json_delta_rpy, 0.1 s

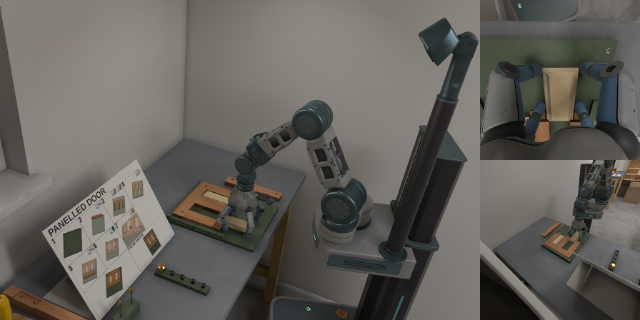R 430 6 829, 0 0 -100, 88 47 0, 94, tips 0 -56 157, 60 0 157, 0 57 157, -57 0 157. Base. Camera 418 1279 1850, 3 -86 -51, -99 -9 10

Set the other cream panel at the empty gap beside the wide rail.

{"arm": {"position": {"x": -0.4, "y": 0.9, "z": 7.0}, "rotation": {"roll": 0.2, "pitch": -0.5, "yaw": 0.0}, "grip": 0.60, "thumb": {"thumb_x": 0.0, "thumb_y": -1.9, "thumb_z": -0.2}}}
